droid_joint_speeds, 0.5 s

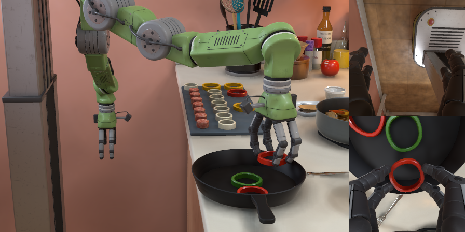R joints 36 30 28 42 43 -124 -108, 529 -524 977, 0 0 -100, -43 90 0, 51, tips 18 -34 146, 18 33 147, -18 33 147, -18 -33 146. L joints 87 -51 37 69 17 -63 20, 86 283 679, 0 0 -100, 0 -100 0, 126, tips 18 74 147, 18 -74 147, -18 -74 147, -18 74 147. Torso joints 829. Base. Camera 259 -1703 1455, 4 95 -31, 100 -4 0

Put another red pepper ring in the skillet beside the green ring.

[0.00, 0.02, -0.07, -0.01, -0.05, 0.09, -0.06, 0.72, 0.000, 0.000, 0.000, 0.000, 0.000, 0.000, 0.000, 0.000, 0.000, 0.000, 0.000, 0.000, 0.00, 0.00, 0.00, 0.00, 0.00, 0.00, 0.00, 0.00, 0.000, 0.000, 0.000, 0.000, 0.000, 0.000, 0.000, 0.000, 0.000, 0.000, 0.000, 0.000, 0.000, 0.000, 0.000, 0.000]
